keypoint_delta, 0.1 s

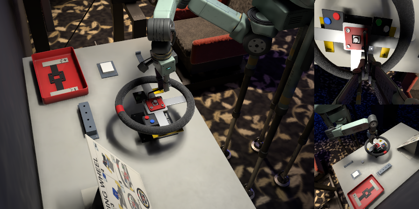R 60 838 914, 12 99 7, -43 -1 90, 5. Base. Camera 1844, 3 71 70, 100 -4 0

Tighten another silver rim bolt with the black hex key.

R504500493497500498505500491 B500500500
